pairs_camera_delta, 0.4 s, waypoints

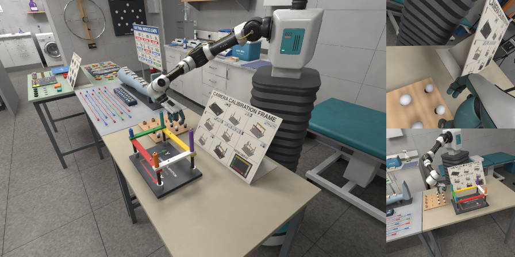R -98 -40 1219, 4 85 52, 91 18 -37, 51, tips 15 14 124, 23 80 125, 6 80 125, -10 40 66, -21 39 60. Base. Camera 1466, -4 -86 -52

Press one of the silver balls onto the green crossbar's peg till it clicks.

position x=+1 y=+20 z=+11 grip=-26 thumb thumb_x=+0 thumb_y=+14 thumb_z=+0 index index_x=+0 index_y=-14 index_z=+0 middle middle_x=+0 middle_y=-14 middle_z=+0 ring ring_x=+0 ring_y=+0 ring_z=+0 little little_x=+0 little_y=+0 little_z=+0 | base forward=+0 left=+0 turn_left=+0.0
